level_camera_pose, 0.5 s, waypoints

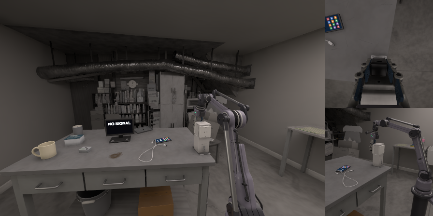R 286 290 841, -3 99 16, 98 0 18, 39. Camera 465, 0 17 99, 100 0 0
R571573460497599516598500518039

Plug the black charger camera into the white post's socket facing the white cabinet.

R572573459497599515598500518029
